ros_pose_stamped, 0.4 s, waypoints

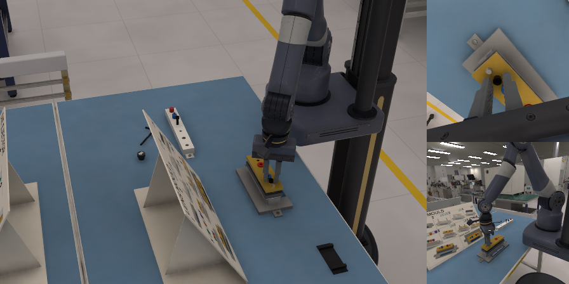R 297 321 885, 1 0 -100, 90 -43 1, 18. Base. Camera 830 1494 1910, -24 -78 -58, -96 29 1
pose: {position: {x: 0.2970, y: 0.3210, z: 0.8847}, orientation: {x: 0.846, y: 0.534, z: 0.007, w: 0.001}}
gripper: {position: 0.0175}
base: {forward: 0.0000, left: 0.0000, turn_left: 0.000}

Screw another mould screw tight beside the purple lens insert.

pose: {position: {x: 0.2971, y: 0.3211, z: 0.8850}, orientation: {x: 0.790, y: 0.613, z: 0.008, w: 0.003}}
gripper: {position: 0.0256}
